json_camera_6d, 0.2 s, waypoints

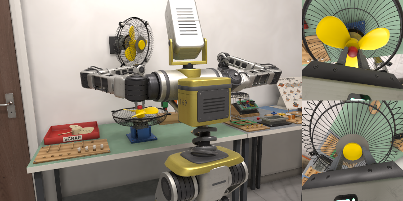R 447 -55 1317, 4 99 16, -95 -1 32, 54. L -64 34 1205, 3 99 16, 100 -2 -9, 29. Base. Camera 407, -4 -99 -16
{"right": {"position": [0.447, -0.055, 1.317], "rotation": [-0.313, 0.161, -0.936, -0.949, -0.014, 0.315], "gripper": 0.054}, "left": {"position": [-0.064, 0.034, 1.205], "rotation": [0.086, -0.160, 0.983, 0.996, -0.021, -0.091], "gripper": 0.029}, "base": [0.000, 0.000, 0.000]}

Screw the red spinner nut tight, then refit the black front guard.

{"right": {"position": [0.447, -0.055, 1.316], "rotation": [-0.313, 0.161, -0.936, -0.949, -0.014, 0.315], "gripper": 0.044}, "left": {"position": [-0.064, 0.033, 1.205], "rotation": [0.521, -0.150, 0.840, 0.852, 0.045, -0.521], "gripper": 0.044}, "base": [0.000, 0.000, 0.000]}
